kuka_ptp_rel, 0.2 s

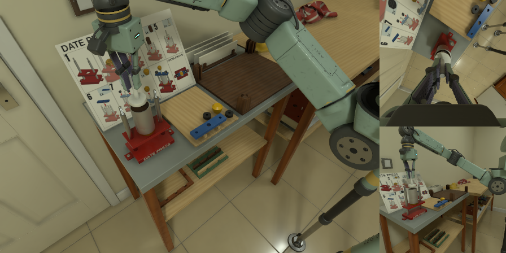R joints 15 120 -79 67 -65 110 -47, 728 226 254, 0 0 -100, -96 -29 0, 9. Torso joints 608. Base. Camera 331 482 575, 44 -51 -74, -78 -62 -4

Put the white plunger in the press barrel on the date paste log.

PTP_REL {A1 0.21, A2 -0.23, A3 -0.06, A4 0.53, A5 -0.05, A6 -0.33, A7 0.20}
GRIP(0.0)
